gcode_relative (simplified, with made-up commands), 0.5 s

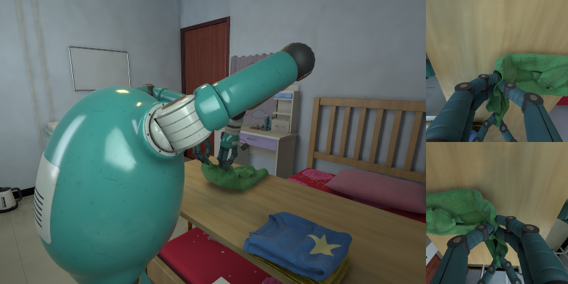R 386 -42 949, 4 22 -98, -100 -6 -5, 0, tips 0 -12 146, 12 4 147, -12 2 147. L 379 83 949, 6 -20 -98, 100 6 5, 0, tips 0 8 146, 12 -3 146, -12 -5 148. Base. Camera -276 -666 1273, 66 71 -24, 73 -68 1

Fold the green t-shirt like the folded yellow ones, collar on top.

T1 G91 G1 X40.9 Y1.2 Z17.0 A-0.4 B-0.9 C-0.5 S0.0
T2 G91 G1 X41.0 Y2.8 Z17.8 A-0.1 B-1.5 C0.0 S0.0
